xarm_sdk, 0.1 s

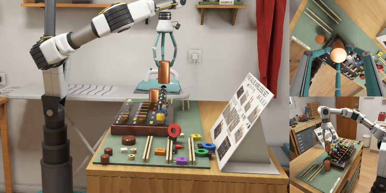R 549 10 266, 0 0 -100, 17 -98 0, 52, tips 0 -30 205, 29 18 205, -28 18 205. Base. Camera 619 -1799 527, -9 97 -23, 100 9 1
arm.set_servo_cartesian([549.4, 9.7, 265.8, 179.8, -0.2, 10.0])
arm.set_gripper_position(251)
arm.move_thumb(0.0, -29.7, 204.5)
arm.move_index(29.0, 18.0, 205.1)
arm.move_middle(-27.6, 17.7, 204.8)
base.move(0.0, 0.0, 0.0)

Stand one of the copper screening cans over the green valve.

arm.set_servo_cartesian([549.2, 8.8, 254.2, 179.9, -0.6, 10.0])
arm.set_gripper_position(179)
arm.move_thumb(0.0, -10.1, 200.3)
arm.move_index(7.4, 2.5, 199.7)
arm.move_middle(-6.9, 2.8, 199.8)
base.move(0.1, 0.0, 0.0)
